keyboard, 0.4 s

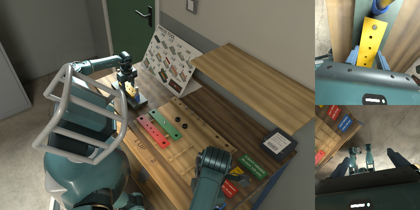R 137 718 322, 0 100 0, 14 0 -99, 110. L -172 996 1134, 0 100 0, 81 0 59, 48. Base. Camera 1055, 0 71 70, 100 0 0

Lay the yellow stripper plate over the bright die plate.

L> f2 s1 z11
